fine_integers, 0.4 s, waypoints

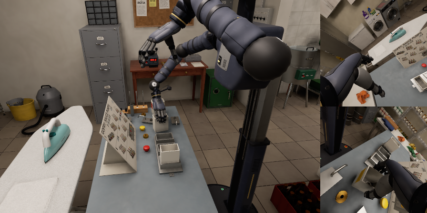R 386 -281 94, 0 0 -100, -20 98 0, 76, tips 15 1 125, 21 92 126, 4 92 126, -13 93 122, -27 91 109. L 441 218 611, 0 0 -100, -100 0 0, 96, tips 15 12 123, 21 -106 124, 4 -106 125, -13 -107 122, -28 -104 102. Base. Camera 514 927 807, -9 -88 -46, -99 11 -2
38587,-28103,9352,-3137,31256,-60,7576,1527,136,12466,2092,9213,12558,402,9212,12555,-1271,9277,12180,-2657,9079,10852,44129,21832,61123,22213,-22207,-9,9600,1507,1202,12308,2107,-10567,12423,400,-10621,12530,-1251,-10690,12154,-2811,-10438,10221,0,0,0

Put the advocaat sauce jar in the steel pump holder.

38593,-28126,9363,-3136,31256,-64,5141,1531,1370,12469,2090,7873,12560,403,7785,12559,-1269,7854,12181,-2757,7879,10952,44137,21824,61116,22214,-22208,-15,9600,1507,1202,12308,2107,-10567,12423,400,-10621,12530,-1251,-10690,12154,-2812,-10438,10221,8,0,-3
